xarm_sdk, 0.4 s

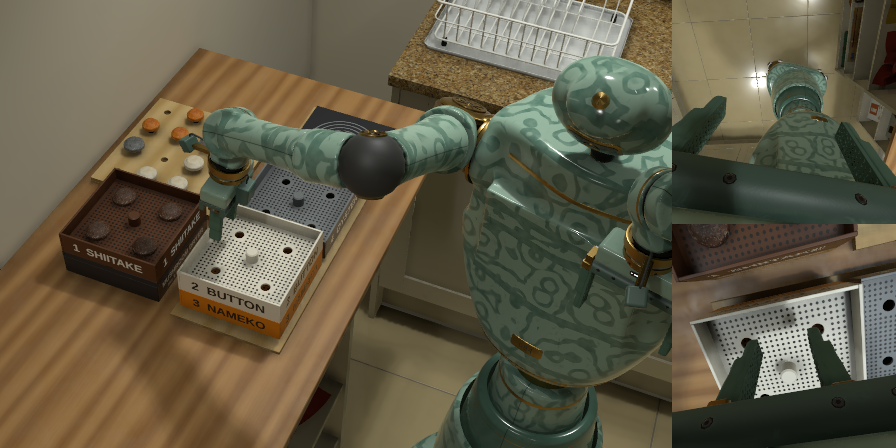R 347 -512 140, 4 -10 -99, -96 -30 -1, 46. L 309 162 377, 0 0 -100, 0 -100 0, 110. Base. Camera 1183 330 1327, -57 -41 -71, -62 78 5
right.set_servo_cartesian([346.7, -512.1, 139.8, -179.4, -6.4, -72.8])
right.set_gripper_position(359)
left.set_servo_cartesian([308.7, 162.1, 377.0, 179.9, 0.2, 0.2])
left.set_gripper_position(850)
base.move(0.0, 0.0, 0.0)

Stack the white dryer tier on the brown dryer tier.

right.set_servo_cartesian([340.5, -455.9, 141.3, -179.5, -0.4, -72.5])
left.set_servo_cartesian([308.7, 162.3, 377.1, 179.9, 0.1, 0.2])
base.move(0.0, -0.1, 0.0)
